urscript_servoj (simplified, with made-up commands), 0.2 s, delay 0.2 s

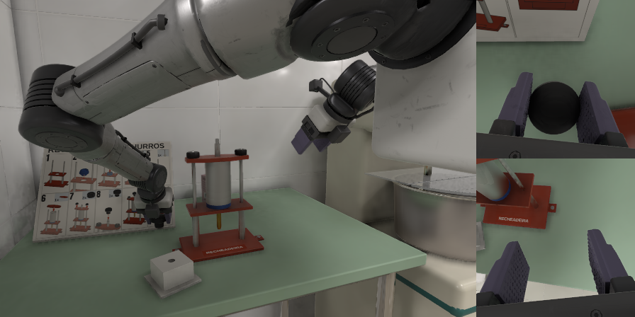R joints 94 15 -104 134 -140 91 109, 399 23 1106, 69 18 -70, 26 -97 0, 60. L joints 70 48 -101 72 71 -30 -157, 655 367 881, 53 -14 -84, -25 -97 0, 45. Torso joints 424. Base. Camera -161 387 1174, 94 -31 -15, -32 -95 -1
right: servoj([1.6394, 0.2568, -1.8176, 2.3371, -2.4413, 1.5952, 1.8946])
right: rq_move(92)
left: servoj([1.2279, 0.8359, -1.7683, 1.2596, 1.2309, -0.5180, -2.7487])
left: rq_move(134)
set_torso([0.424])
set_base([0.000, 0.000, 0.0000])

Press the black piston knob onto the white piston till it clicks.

left: servoj([1.3926, 0.9307, -1.7588, 1.4334, 1.2724, -0.6817, -2.7346])
left: rq_move(169)
